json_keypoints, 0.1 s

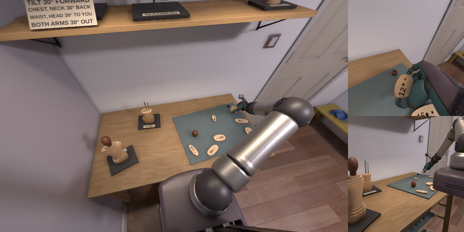R 556 -457 68, 34 29 -89, 64 -76 0, 45, tips 16 6 125, 15 88 126, 6 45 63, -10 43 56, -22 42 51. Base. Camera 16 134 806, 61 -13 -79, -21 -98 0
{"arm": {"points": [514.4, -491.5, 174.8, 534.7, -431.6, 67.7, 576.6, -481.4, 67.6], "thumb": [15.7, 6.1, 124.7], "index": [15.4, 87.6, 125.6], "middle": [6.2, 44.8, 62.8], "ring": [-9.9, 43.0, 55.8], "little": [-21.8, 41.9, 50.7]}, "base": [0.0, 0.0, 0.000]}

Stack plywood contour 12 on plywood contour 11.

{"arm": {"points": [515.2, -436.6, 211.8, 543.0, -383.7, 104.8, 573.2, -423.6, 104.6], "thumb": [17.0, 24.1, 123.7], "index": [16.4, 70.7, 124.7], "middle": [6.2, 44.8, 62.7], "ring": [-10.0, 43.3, 55.7], "little": [-21.1, 41.1, 51.3]}, "base": [-0.1, -0.1, 0.000]}
